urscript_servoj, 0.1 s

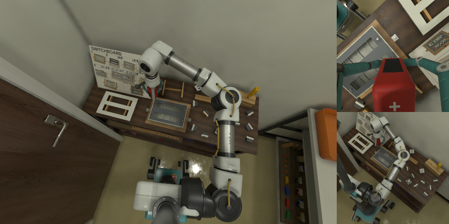R joints 106 7 -81 72 -85 99 -125, 561 128 184, 0 4 -100, 98 19 1, 39, tips 0 -28 198, 25 12 198, -18 11 197. Torso joints 237. Base. Camera 164 2 953, 36 3 -93, 9 -100 0
servoj([1.8559, 0.1154, -1.4172, 1.2487, -1.4782, 1.7355, -2.1810])
rq_move(198)
set_thumb([0.000, -0.028, 0.198])
set_index([0.025, 0.012, 0.198])
set_middle([-0.018, 0.011, 0.197])
set_torso([0.237])
set_base([0.000, 0.000, 0.0000])

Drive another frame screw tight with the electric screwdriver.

servoj([1.8681, 0.1114, -1.4338, 1.2599, -1.4801, 1.7316, -1.7425])
rq_move(221)
set_thumb([0.000, 0.004, 0.187])
set_index([-0.015, -0.018, 0.176])
set_middle([0.010, -0.009, 0.184])
